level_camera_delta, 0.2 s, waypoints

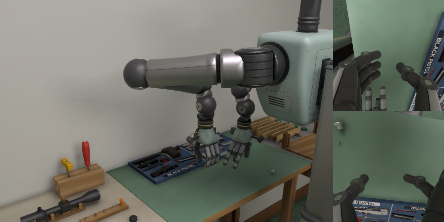R 323 654 1304, 0 100 1, -64 1 -77, 69, tips 0 -50 145, 23 103 129, 0 36 138, -23 102 129. L 147 604 1179, 0 100 0, -61 0 79, 29, tips 0 24 145, 23 -23 146, 0 -23 147, -23 -23 147. Base. Camera 739, 0 32 95, 100 0 0

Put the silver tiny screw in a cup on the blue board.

R505501493499505500484t500509493i500500500m500490493r500500500 L500500500500500500501t500500500i500500500m500500500r500500500 B500500500
